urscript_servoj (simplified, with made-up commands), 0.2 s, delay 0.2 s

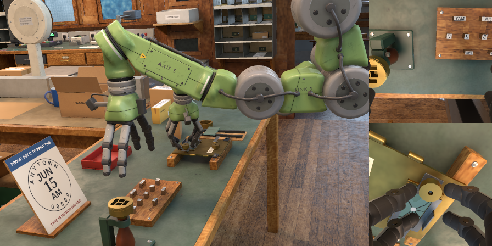R joints -15 -4 44 75 109 145 102, 512 -138 64, 11 -19 -98, 87 50 0, 29, tips 19 -22 147, 18 23 147, -18 22 147, -18 -22 146. L joints 12 -16 94 41 75 -165 153, 483 285 185, 0 0 -100, 0 -100 0, 126, tips 18 74 147, 18 -74 147, -18 -74 147, -18 74 147. Torso joints 800. Base. Camera 54 1066 535, 34 -89 -30, -94 -33 -7
right: servoj([-0.2602, -0.0651, 0.7664, 1.3072, 1.9047, 2.5253, 1.7819])
right: rq_move(197)
right: set_thumb([0.019, -0.022, 0.147])
right: set_index([0.018, 0.023, 0.147])
right: set_middle([-0.018, 0.022, 0.147])
right: set_ring([-0.018, -0.022, 0.146])
left: servoj([0.2128, -0.2854, 1.6430, 0.7080, 1.3112, -2.8788, 2.6693])
left: rq_move(0)
left: set_thumb([0.018, 0.074, 0.147])
left: set_index([0.018, -0.074, 0.147])
left: set_middle([-0.018, -0.074, 0.147])
left: set_ring([-0.018, 0.074, 0.147])
set_torso([0.800])
set_base([0.000, 0.000, 0.0000])

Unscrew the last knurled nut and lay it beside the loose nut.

right: servoj([-0.2442, 0.0221, 0.8375, 1.0741, 1.6107, 2.8993, 2.4033])
right: set_thumb([0.019, -0.023, 0.146])
right: set_middle([-0.018, 0.021, 0.147])
right: set_ring([-0.018, -0.021, 0.146])
left: servoj([0.2131, -0.2871, 1.6449, 0.7079, 1.3118, -2.8792, 2.6695])
set_base([0.000, 0.000, 0.0001])
